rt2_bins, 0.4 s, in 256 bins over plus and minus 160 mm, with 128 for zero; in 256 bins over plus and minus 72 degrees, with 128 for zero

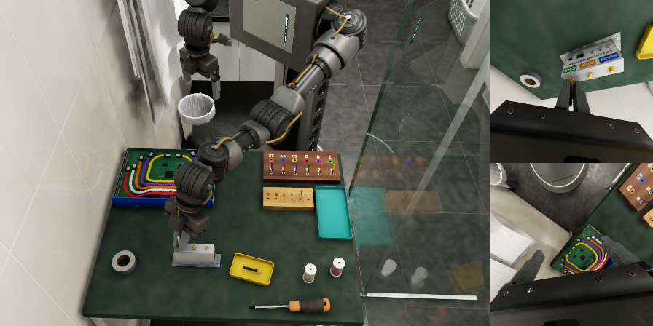R 457 12 235, 0 0 -100, 0 100 0, 110. L 821 279 92, 39 2 -92, -3 100 0, 8. Camera 1111 763 1077, -47 -42 -77, -66 75 0

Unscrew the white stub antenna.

0 128 128 128 128 128 128 0 128 128 128 128 128 159 255
